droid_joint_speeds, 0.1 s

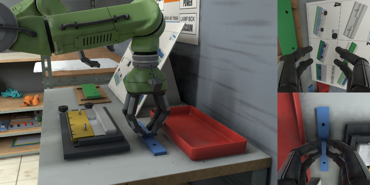R joints -1 6 50 42 138 121 -39, 564 -196 895, 0 -1 -100, -100 4 0, 11, tips 18 -13 147, 18 14 147, -18 14 146, -18 -14 147. L joints 0 -32 56 95 154 87 -28, 555 199 1024, 71 1 -71, 71 -5 70, 56, tips 19 36 146, 18 -36 146, -18 -36 146, -18 36 147. Torso joints 787. Base. Camera 330 -816 1155, 32 91 -25, 94 -33 -2

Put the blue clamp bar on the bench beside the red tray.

[0.02, -0.08, 0.24, 0.01, -0.16, 0.27, -0.18, 0.81, 0.000, -0.082, 0.000, 0.000, 0.079, 0.000, 0.000, 0.069, 0.000, 0.000, -0.071, 0.000, 0.00, 0.00, 0.00, 0.00, 0.00, 0.00, 0.00, 0.56, 0.000, 0.000, 0.000, 0.000, 0.000, 0.000, 0.000, 0.000, 0.000, 0.000, 0.000, 0.000, 0.000, 0.000, 0.000, 0.00]
